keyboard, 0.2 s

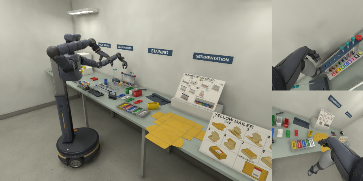R -276 281 1374, 0 100 0, 99 0 14, 96, tips 15 -12 123, 21 106 124, 4 106 125, -13 107 122, -28 104 102. L -162 502 2250, -3 100 -1, -77 -3 -63, 22, tips 15 -28 124, 24 -65 125, 6 -66 126, -9 -40 66, -22 -39 59. Base. Camera 777, 1 36 93, 100 -2 0

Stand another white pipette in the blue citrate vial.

L> a37 f3 w23 i1 q1 l1
